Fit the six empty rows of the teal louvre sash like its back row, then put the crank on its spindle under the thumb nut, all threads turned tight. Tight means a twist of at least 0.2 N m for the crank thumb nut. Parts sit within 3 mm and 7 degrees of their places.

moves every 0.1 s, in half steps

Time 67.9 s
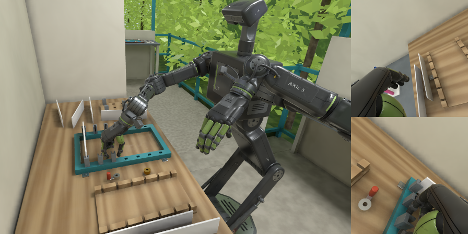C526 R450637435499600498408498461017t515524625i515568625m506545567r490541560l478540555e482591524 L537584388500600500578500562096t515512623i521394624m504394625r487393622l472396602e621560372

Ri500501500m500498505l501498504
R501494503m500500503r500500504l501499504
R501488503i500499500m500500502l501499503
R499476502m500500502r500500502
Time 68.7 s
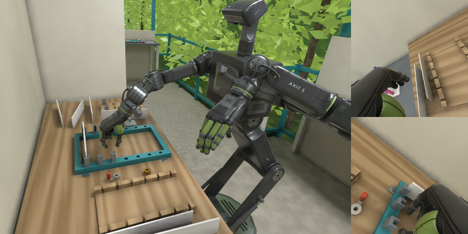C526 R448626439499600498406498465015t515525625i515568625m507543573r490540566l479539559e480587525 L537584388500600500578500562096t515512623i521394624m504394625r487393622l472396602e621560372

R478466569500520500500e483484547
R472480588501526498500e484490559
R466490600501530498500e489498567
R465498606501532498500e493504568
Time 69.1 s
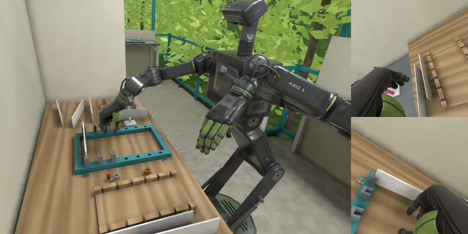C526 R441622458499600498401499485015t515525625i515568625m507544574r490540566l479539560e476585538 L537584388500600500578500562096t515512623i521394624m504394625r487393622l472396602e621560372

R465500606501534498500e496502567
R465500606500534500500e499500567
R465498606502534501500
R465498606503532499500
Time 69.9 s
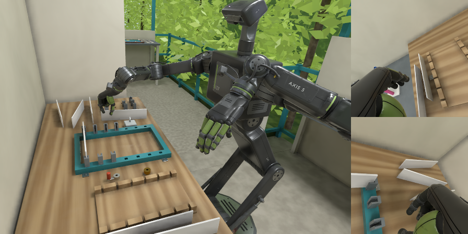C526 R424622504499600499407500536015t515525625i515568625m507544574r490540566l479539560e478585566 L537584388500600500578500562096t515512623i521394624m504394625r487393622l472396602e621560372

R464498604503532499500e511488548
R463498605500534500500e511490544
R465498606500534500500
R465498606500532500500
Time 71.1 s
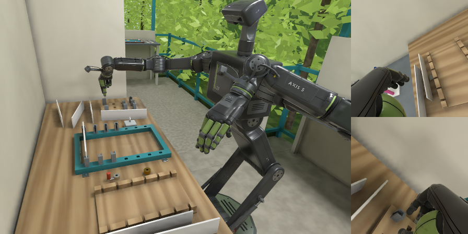C526 R399624571501600500454501589015t515525625i515568625m507544574r490540566l479539560e482579581 L536584388500600500578500562096t515512623i521394624m504394625r487393622l472396602e621560372

R484526552502516501500
R490526529500510500500
R497522512
R501516503
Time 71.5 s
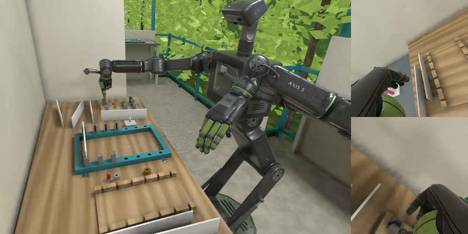C526 R397630576501600499460501592015t515525625i515568625m507544574r490540566l479539560e481580579 L536584388500600500578500562096t515512623i521394624m504394625r487393622l472396602e621560372

hold
hold
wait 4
R501498498
hold
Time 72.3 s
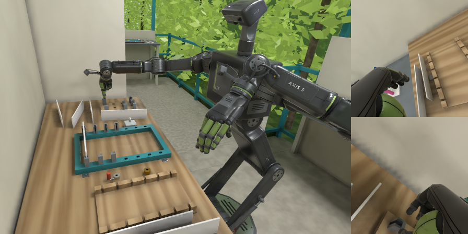C526 R397630576501600500460501592015t515525625i515568625m507544574r490540566l479539560e481580579 L536584388500600500578500562096t515512623i521394624m504394625r487393622l472396602e621560372

hold
hold
R502508501501502503500t500499500i500501500
R503516502
R503526502
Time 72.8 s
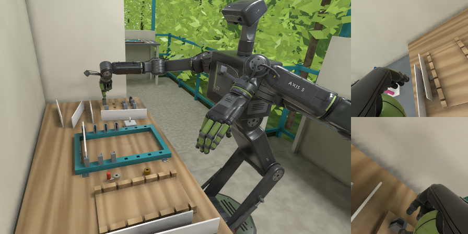C526 R397632576500600500461500592016t515525625i515569625m507544574r490540566l479539560e481581579 L536584388500600500578500562096t515512623i521394624m504394625r487393622l472396602e621560372

R502530501
R502528501
R502520501
hold
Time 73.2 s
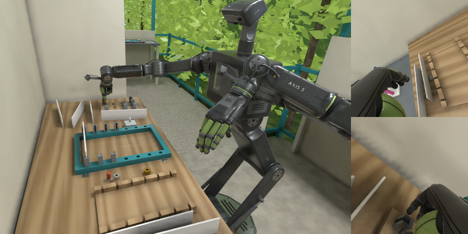C526 R397638576500600500461500592017t515525625i515569625m507544574r490540566l479539560e482584578 L536584388500600500578500562096t515512623i521394624m504394625r487393622l472396602e621560372

hold
hold
Rt500506500i500495500
hold
Ri500495500
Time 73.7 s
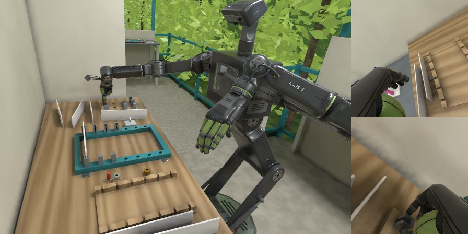C526 R397638576500600500461500592011t515528625i515566625m507544574r490540566l479539560e482584578 L536584388500600500578500562096t515512623i521394624m504394625r487393622l472396602e621560372

R502500501t500505500i500495500
Rt500505500i500495500
Rt500505500i501495500
Rt500502499i500497499
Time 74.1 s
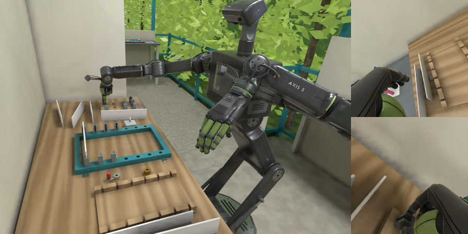C526 R398638576500600500460500592006t515532625i515562626m507544574r490540566l479539560e482584578 L536584388500600500578500562096t515512623i521394624m504394625r487393622l472396602e621560372

Rt500507498i501494498m500500498r500500498l500500499
R502496501t501508497i501493497m500500497r500500497l501500497
R500490500t501509498i501492498m500500497
R500474500m500500497r500500497l501501497
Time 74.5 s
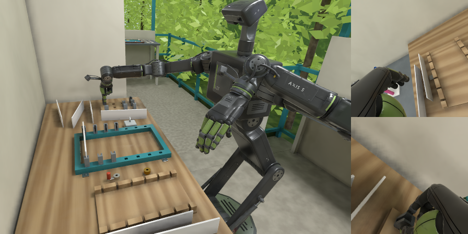C526 R397638576500600500461500592005t515533624i515561625m507544572r490540563l479539557e482584578 L536584388501600500578500562096t515512623i521394624m504394625r487393622l472396602e621560372

R503456499m500500497r500500497l501500498
R505442496500498500500m500500497l500500498
R508436488500494500500m500500497r500500497l500500498
R515440478500486500500e507476526
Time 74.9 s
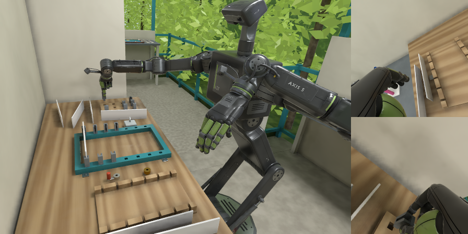C526 R398626575500600500459500591005t515533625i515561626m507544568r490540560l479539555e482580581 L536584388501600500578500562096t515512623i521394624m504394625r487393622l472396602e621560372

R524454468500480500500m500500497r500501498l500501498
R532472456500472500500
R538488444500466500500
R541496439500464500500m500500498r499501499l500501499
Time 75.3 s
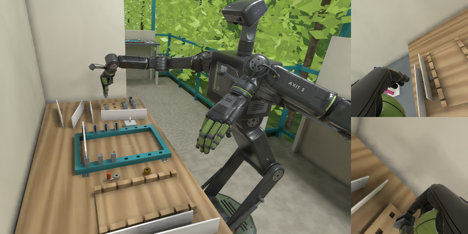C526 R404619566499600500441499581005t515533625i515561626m507544566r490541558l479540553e485578588 L536584388501600500578500562096t515512623i521394624m504394625r487393622l472396602e621560372

R542500437499462497500
R541500439499462497500
R541500439498462499500
R544500438498462499500e512496518
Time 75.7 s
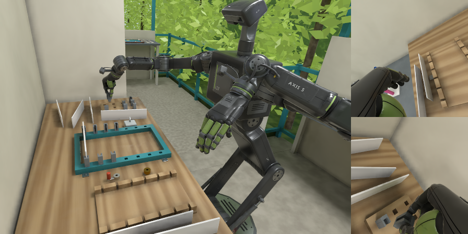C526 R414620552500600500421500561005t515533625i515561626m507544564r490542558l478541552e489579593 L536584388501600500578500562096t515512623i521394624m504394625r487393622l472396602e621560372

R544498438500462500500e508494513
R541498439500464500500
R541500439498464499500
R541500439498462499500
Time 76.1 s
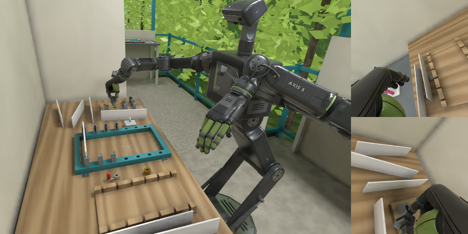C526 R423620538500600500407500536005t515533625i515561626m507544564r490542558l478541552e490579595 L537584388500600500578500562096t515512623i521394624m504394625r487393622l472396602e621560372

R541500439500462500500
R542500437500462500500
R542500437499462497500
R542500437499462497500
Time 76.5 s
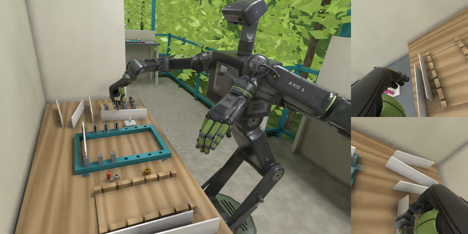C526 R433620525500600500400500508005t515533625i515561626m507544564r490542558l478541552e490580594 L537584388500600500578500562096t515512623i521394624m504394625r487393622l472396602e621560372

R541498439498464499500e492500490
R541500439498464499500e491498489
R541500439500462500500
R538506444500464500500
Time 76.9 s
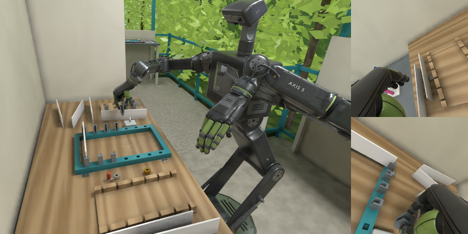C526 R442620511500600501402500480005t515533625i515561626m507544564r490542558l478541552e488581591 L537584388500600500578500562096t515512623i521394624m504394625r487393622l472396602e621560372

R532516452498470499500
R526528462498478499500
R517536475500484500500
R509536487
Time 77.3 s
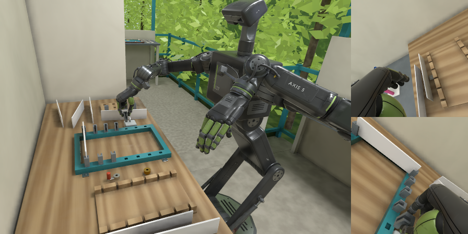C526 R448625502500600501407501462005t515533625i515561626m507544564r490542558l478541552e487584588 L537584388500600500578500562096t515512623i521394624m504394625r487393622l472396602e621560372

R505528496500498500500
R502516501
R501506503
hold
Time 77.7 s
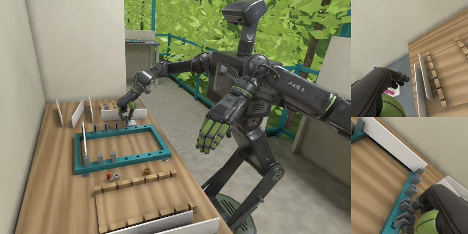C526 R448629502500600501408501461005t515533625i515561626m507544564r490542558l478541552e487586588 L537584388500600500578500562096t515512623i521394624m504394625r487393622l472396602e621560372

hold
R501506503497500505500
R501514503496500509500
R502514504497500508500
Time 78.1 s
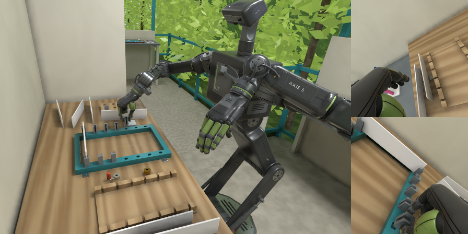C526 R448631502497600499408497461005t515533625i515561626m507544564r490542558l478541552e488587589 L537584388500600500578500562096t515512623i521394624m504394625r487393622l472396602e621560372

R503512502498500506500
R502508501
hold
hold
hold
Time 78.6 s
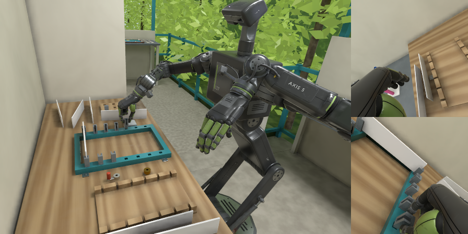C526 R448633502494600498408494461005t515533625i515561626m507544564r490542558l478541552e489588590 L537584388500600500578500562096t515512623i521394624m504394625r487393622l472396602e621560372

R502502501500502500500
R502506501500504500500
R502516501
R500522500
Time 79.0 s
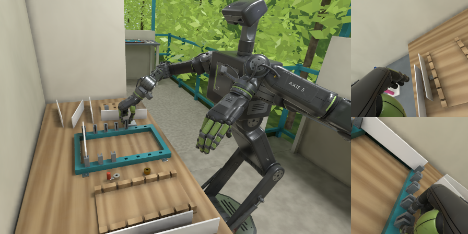C526 R448635502495600498407494463005t515533625i515561626m507544564r490542558l478541552e489589589 L537584388500600500578500562096t515512623i521394624m504394625r487393622l472396602e621560372

R500516500
hold
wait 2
Rt501504499i501496499
Rt501500500i500499500
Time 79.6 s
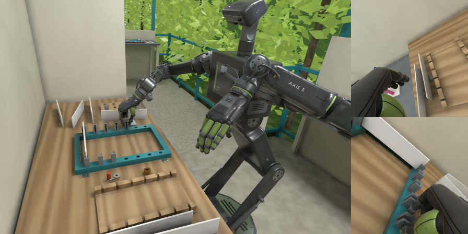C526 R448637502495600498407494463005t515533625i515561626m507544564r490542558l478541552e490589589 L537584388500600500578500562096t515512623i521394624m504394625r487393622l472396602e621560372

Rt500498500i500502500
Rt499496500i499504500
Rt500493500i500507500m500500502r500500502l500500502
Ri500505500m500498504r500498503
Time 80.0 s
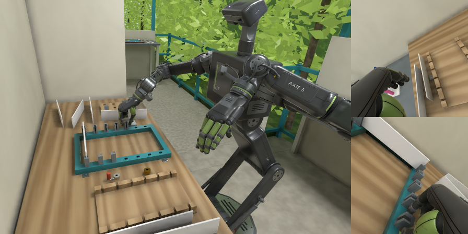C526 R448637502494600498407494463011t515528625i515566626m507544564r490542558l478541552e490589589 L537584388500600500578500562096t515512623i521394624m504394625r487393622l472396602e621560372

Rt500497500m499499507r500499506l501498505
Rm499499507
Rm500500503r500500504l501499504
Rm500500502
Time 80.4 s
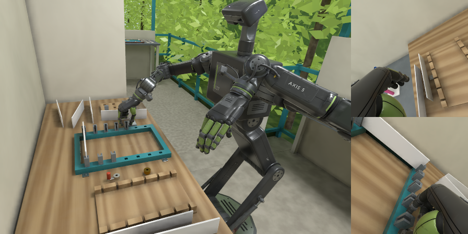C526 R448637502494600498407494463015t515525625i515569626m506543572r490540564l479539558e490589589 L537584388500600500578500562096t515512623i521394624m504394625r487393622l472396602e621560372

R502496501m500500502r500500502l500500502
R502490501
R500480500m500501502
R499466502
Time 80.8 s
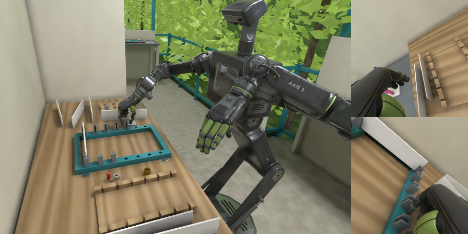C526 R448634502495600498407494463015t515525625i515569626m506543574r490540566l478539559e489589589 L537584388500600500578500562096t515512623i521394624m504394625r487393622l472396602e621560372

R493456510
R485454522e500470517
R472462539e508466527
R456472555499498497500
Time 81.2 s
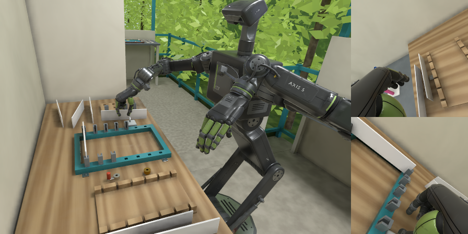C526 R443625508495600498407494463015t515525625i515569626m506543574r490540566l478539559e490583593 L537584388500600500578500562096t515512623i521394624m504394625r487393622l472396602e621560372

R446484570
R440492578499498497500
R436496580
R435498582501500498500
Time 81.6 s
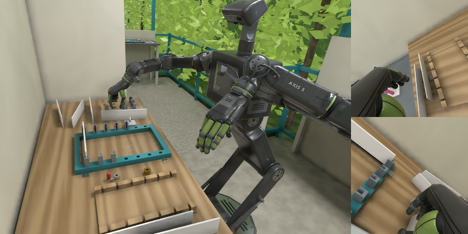C526 R430624525497600499408497461015t515525625i515569626m506543574r490540566l478539559e495578601 L537584388500600500578500562096t515512623i521394624m504394625r487393622l472396602e621560372

R435500582502498497500
R435498582
R439500580
R443506575501500498500
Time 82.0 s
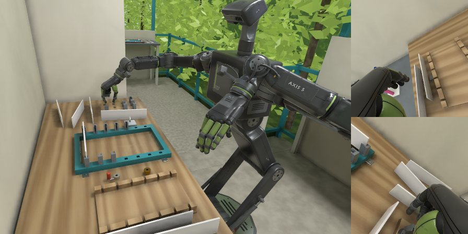C526 R415624543499600500408499460015t515525625i515569626m506543574r490540566l478539559e497576603 L537584388500600500578500562096t515512623i521394624m504394625r487393622l472396602e622560372

R451514561501498498500
R465520544
R481522528
R492520512
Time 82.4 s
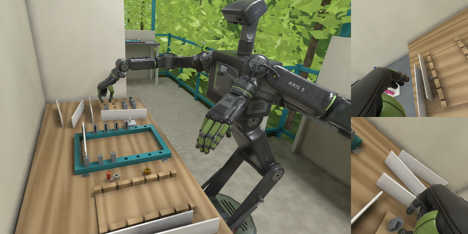C526 R409629551500600500409500460015t515525625i515569626m506543574r490540566l478539559e496577602 L536584388500600500578500562096t515512623i521394624m504394625r487393622l472396602e622560372

R498512503
R500504500
hold
R503500499
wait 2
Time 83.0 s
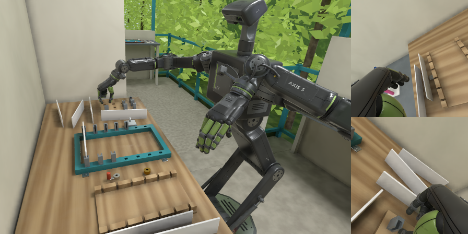C526 R408630551500600500409500460015t515525625i515569626m506543574r490540566l478539559e496578602 L537584388500600500578500562096t515512623i521394624m504394625r487393622l472396602e621560372

R500506500t500498500i500502500e497492501
R501516498e497498498
R501526498
R501532498
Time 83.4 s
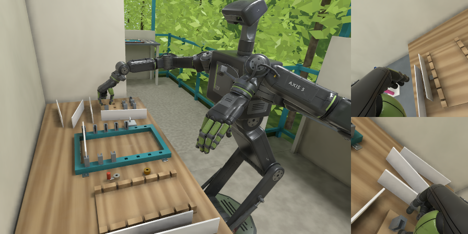C526 R408634551500600500409500459018t515524625i515570626m506543574r490540566l478539559e495578601 L536584388500600500578500562096t515512623i521394624m504394625r487393622l472396602e621559372

R500530500
R502520501500502500500
R502510501
R500502500500500500500
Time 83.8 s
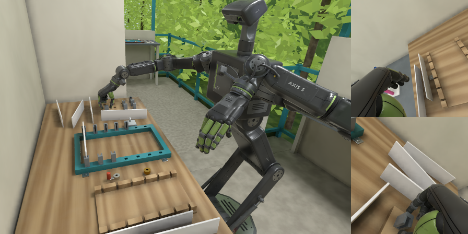C526 R408639551500600500408500460018t515523625i515571626m506543574r490540566l478539559e495580601 L536584388500600500578500562096t515512623i521394624m504394625r487393622l472396602e621559372

hold
hold
Rt500507500i500493500
hold
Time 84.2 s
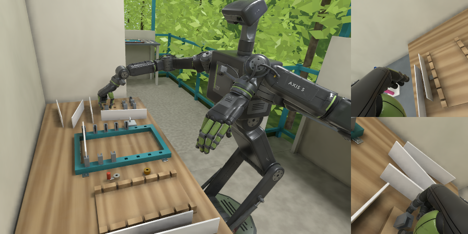C526 R408639551500600500408500460014t515526625i515568626m506543574r490540566l478539559e495580601 L537584388500600500578500562096t515512623i521394624m504394625r487393622l472396602e621559372

Rt500507499i500493499
Rt500506499i500493499
Rt500503499i500496499
Rt501506498i501493498m500500498r500500499l501500499
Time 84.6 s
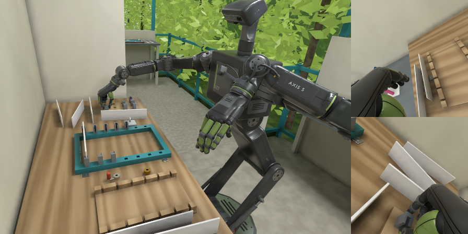C526 R408639551500600500408500460008t515530625i515563626m506544574r490540566l478539559e495580601 L537584388500600500578500562096t515512623i521394624m504394625r487393622l472396602e621559372

Rt501508498i501492498m500500497r500500497l501500497
R502492501m500500497
R503484499m500500497r500500497
R503466499m500500497r500500497l500500498
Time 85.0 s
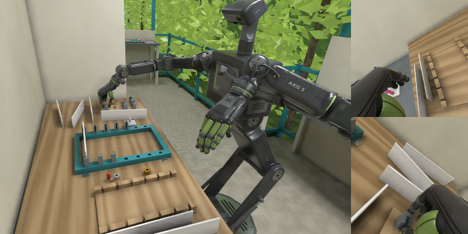C526 R408636551500600500408500460008t515530624i515563626m507544571r490540562l479539556e495579601 L536584388500600500578500562096t515512623i521394624m504394625r487393622l472396602e621559372

R501448498m500500497l500500498
R506436492500496500500
R512434479500490500500t500508498m500500497r500501497l501501498
R520446460500484500500
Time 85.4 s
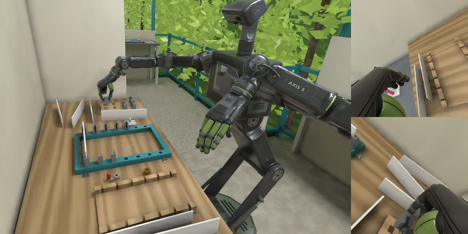C526 R410623548500600500410500456008t515530624i515563626m507544567r490541559l479540554e495576602 L537584388500600500578500562096t515512623i521394624m504394625r487393622l472396602e621559372

R526462440498476499500
R535480422499470497500m500501498r500501498l500501499
R540494411501466498500
R543498408500462500500e480502477
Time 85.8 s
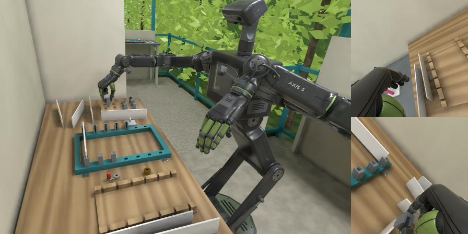C526 R418619530501600501423501436008t515530624i515563626m507545565r490542558l479541552e493576599 L537584388501600500578500562096t515512623i521394624m504394625r487393622l472396602e621559372

R544500406500462500500
R544500406500462500500
R542500405498462499500
R541498407498462499500
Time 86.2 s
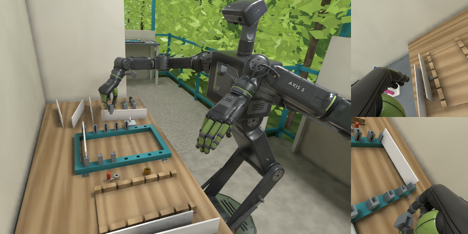C526 R427619510501600501445501417008t515530624i515563626m507545565r490542557l479541552e487578591 L537584388500600500578500562096t515512623i521394624m504394625r487393622l472396602e621560372

R543498408500462500500
R544500406500462500500
R544500406498464499500
R543500408497464501500e474504439
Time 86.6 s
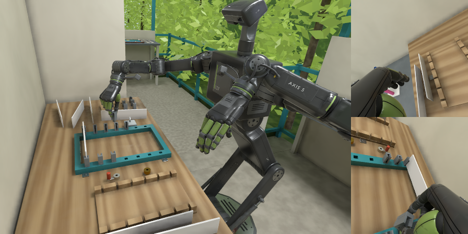C526 R437619489500600501471501404008t515530624i515563626m507545565r490542557l479541552e481581579 L536584388500600500578500562096t515512623i521394624m504394625r487393622l472396602e621560372

R543498408497462501500
R543498408500462500500
R543500408500462500500
R544500406498464499500
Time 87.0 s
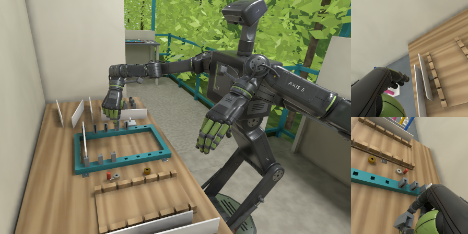C526 R447619469500600501499501400008t515530624i515563626m507545565r490542557l479541552e476582563 L536584388501600500578500562096t515512623i521394624m504394625r487393622l472396602e621560372

R544500406498464499500
R543498408499462502500
R541500410499462502500
R536510421500468500500e505494414
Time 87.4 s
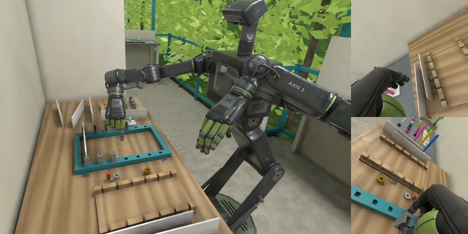C526 R456620449500600501527501404008t515530624i515563626m507545565r490542557l479541552e475583542 L537584388501600500578500562096t515512623i521394624m504394625r487393622l472396602e621560372

R530522434500474500500
R521532454499482502500
R515538474499488502500
R507532490
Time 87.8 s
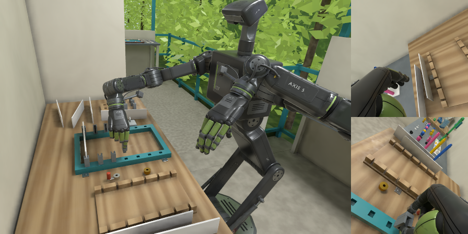C526 R460627439499600501539501408008t515530624i515563626m507545565r490542557l479541552e478584530 L537584388500600500578500562096t515512623i521394624m504394625r487393622l472396602e621560372

R503522499
R501510503
R501502503
hold
hold
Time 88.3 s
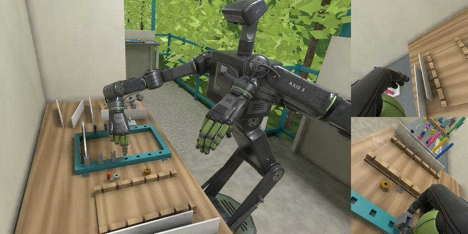C526 R460629439499600501539501408008t515530624i515563626m507545565r490542557l479541552e478586529 L537584388500600500578500562096t515512623i521394624m504394625r487393622l472396602e621560372

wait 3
R501498503
hold
hold
R504504505499500497500
R506510506497502493500
R505514503
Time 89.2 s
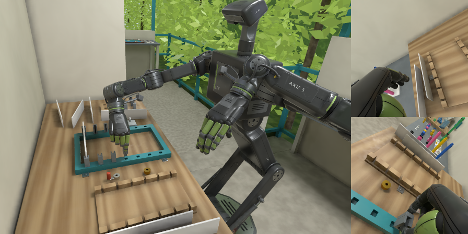C526 R461631440502600500539499408008t515530624i515563626m507545565r490542557l479541552e478587530 L537584388500600500578500562096t515512623i521394624m504394625r487393622l472396602e621560372

R505514503498502496500
hold
hold
hold
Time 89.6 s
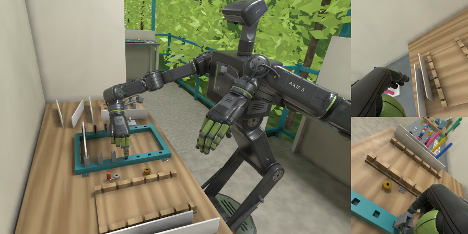C526 R461633440503600499538498407008t515530624i515563626m507545565r490542557l479541552e479589530 L537584388500600500578500562096t515512623i521394624m504394625r487393622l472396602e621560372

hold
R500500500
R500502500501500503500
R502504501
R501508503
